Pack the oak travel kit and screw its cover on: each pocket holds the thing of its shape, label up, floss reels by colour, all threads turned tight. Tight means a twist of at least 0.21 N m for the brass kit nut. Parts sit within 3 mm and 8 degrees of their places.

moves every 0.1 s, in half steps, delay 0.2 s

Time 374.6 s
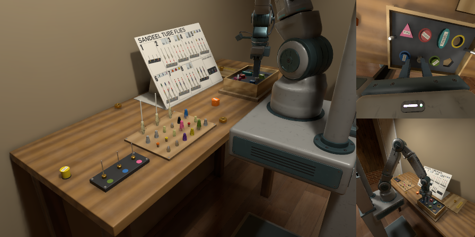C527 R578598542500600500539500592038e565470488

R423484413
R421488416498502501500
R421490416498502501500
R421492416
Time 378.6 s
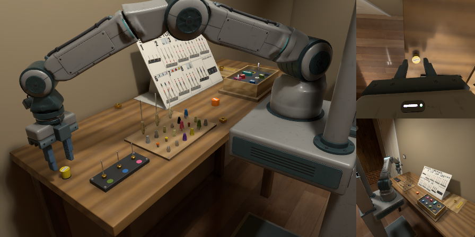C527 R419609403500600500551500586041e500519417

R502510501
R502520501
R502526501
R501524502
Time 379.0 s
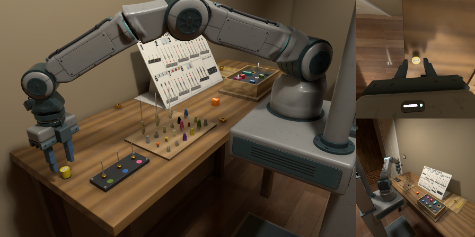C527 R420611403500600500551500586041e500520417

R502518501
R502512499
hold
R500502500
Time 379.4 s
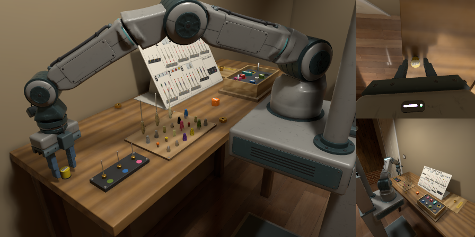C527 R420615403500600500551500586041e499521417

R500500500500500500460
hold
hold
hold
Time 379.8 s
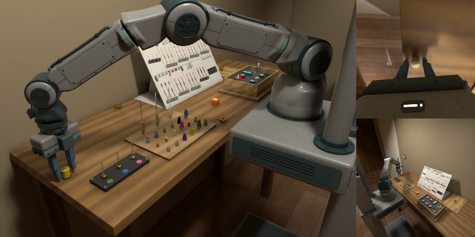C527 R420615403500600500551500586024e499522417

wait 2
R501482502
R501462504
R506440515
R517432533
R530430558
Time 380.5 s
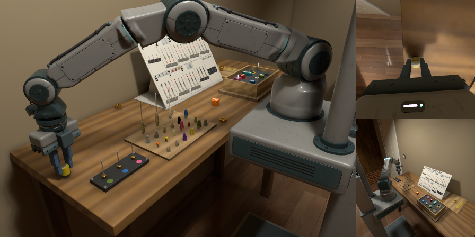C527 R420610403500600500551500586023e501518418

R543438582500498500500
R551450596
R554460599
R558470600
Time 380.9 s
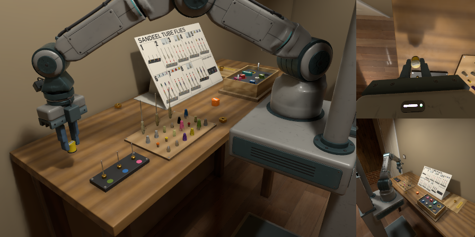C527 R425599413499600500550500586023e506505422

R560474600501498498500
R562478599e539448537
R562480599500498500500
R564484599500498500500
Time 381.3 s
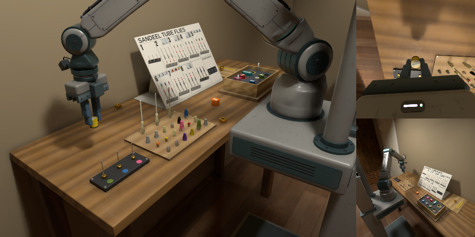C527 R438591436500600500549500587023e516489434

R566484598
R567486596
R569488595502498499500
R571490595
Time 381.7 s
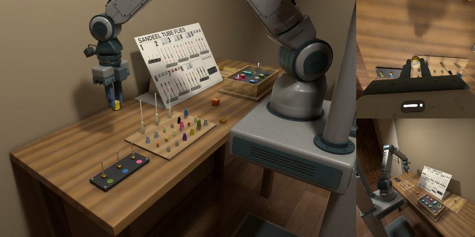C527 R449589454499600500548501588023e522482441

R573492594499498498500
R573492594499498498500
R575494592
R576494589
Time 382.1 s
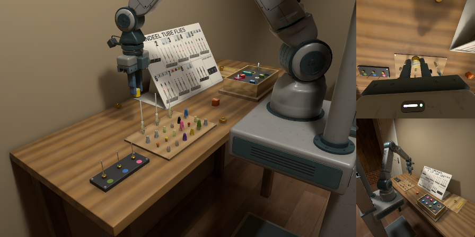C527 R463586473499600500547500588023e530475450

R578496589500498500500
R580498588
R582500588502498499500
R583500585502498499500e528492526
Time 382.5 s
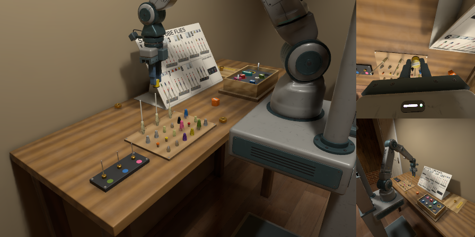C527 R478585492500600500546500589023e537471458

R585500585
R585500583500498500500
R587500582
R588502580499498498500
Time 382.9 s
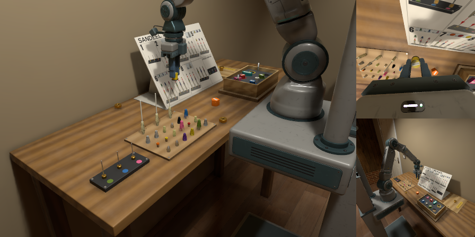C527 R495585509500600500545500589023e544469464

R589502577
R589504577502498499500
R591504577502498499500
R593504574
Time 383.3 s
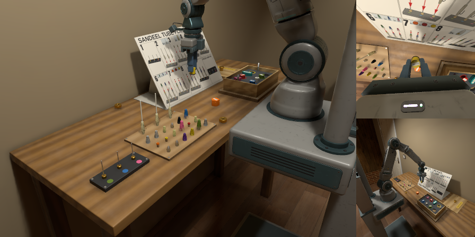C527 R515586528500600499544501590023e550469473

R594504572500498500500
R596506569
R596508569
R596508569501498498500
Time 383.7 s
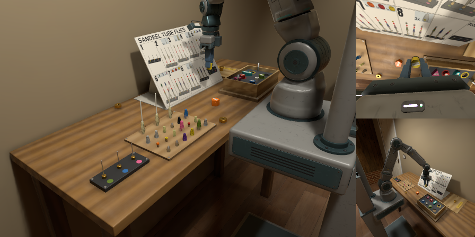C527 R533587543500600500542501591023e555470482

R599510566e519516547
R600510564500498500500e521518548
R600512562500498500500
R600514562
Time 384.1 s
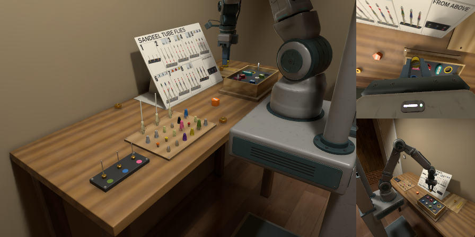C527 R550588555500600500541500591023e559473489

R599518560
R591524554502498499500
R579530545
R553536529
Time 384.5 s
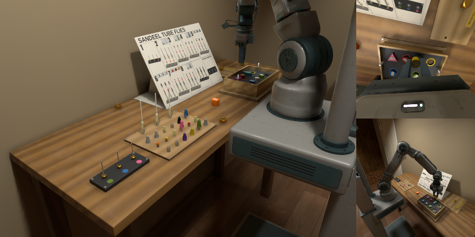C527 R570591568500600500540500592023e565478500

R529540515
R512534505
R502524501500500500500
R500510500
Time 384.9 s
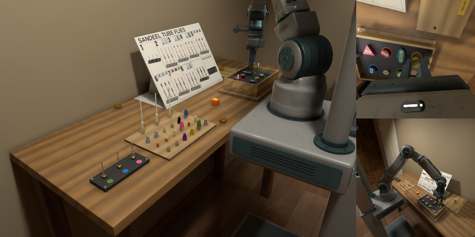C527 R582598575500600500539500592023e570483509

hold
hold
R500500500
hold
R500502500
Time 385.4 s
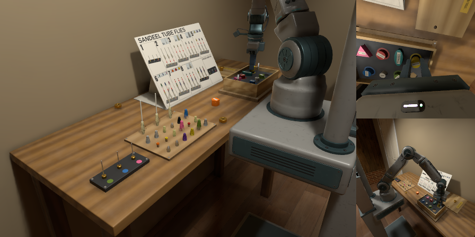C527 R583602575500600500539500592023e570485510

R500504500
R498506501
R499508502
R500510500
R500516500
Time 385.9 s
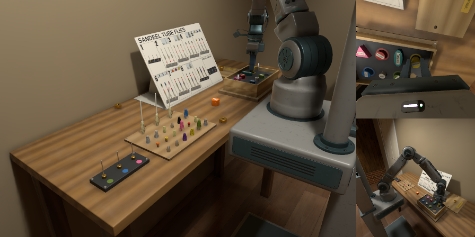C527 R583602575500600500539500592023e570485511

R500516500
R500512500
hold
hold
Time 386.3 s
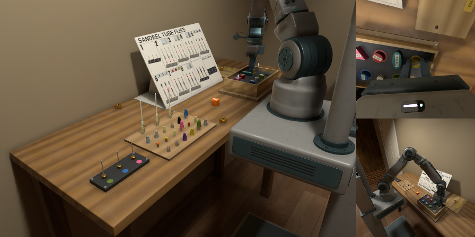C527 R583605575500600500539500592023e570487512

R500502500500500500510
R500502500500500500509
hold
hold
